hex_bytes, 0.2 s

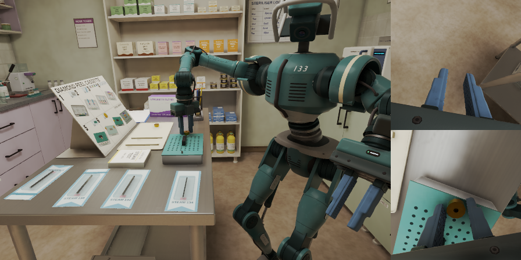R -48 310 914, 1 100 0, 85 0 53, 31. L 230 258 309, -56 77 -32, -48 1 88, 24. Base. Camera 367, -1 32 95, 100 3 0

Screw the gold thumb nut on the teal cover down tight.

8027FD7FB80A8023B9A4F800800800800800800C85800800800
